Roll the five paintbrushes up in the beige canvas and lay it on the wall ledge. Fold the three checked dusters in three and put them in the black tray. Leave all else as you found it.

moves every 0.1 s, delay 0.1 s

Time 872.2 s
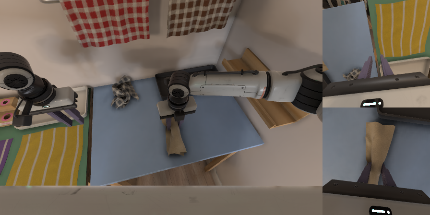C556 R513643319500600500598500520036e582556296 L421619313498600508402500479030e367534258 E500556

hold
hold
hold
hold
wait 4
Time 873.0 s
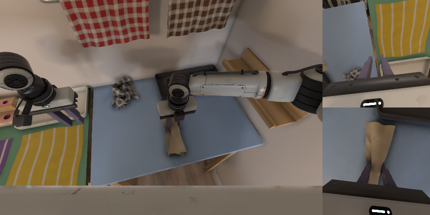C556 R513643319500600500598500520036e582556296 L421619313498600508402500479030e367534258 E500556

hold
hold
hold
hold
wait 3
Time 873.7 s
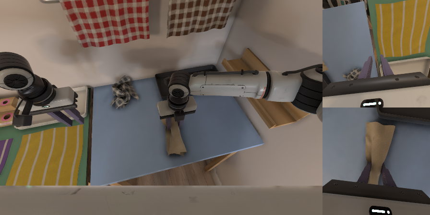C556 R513643319500600500598500520036e582556296 L421619313498600508402500479030e367534258 E500556

hold
hold
hold
hold
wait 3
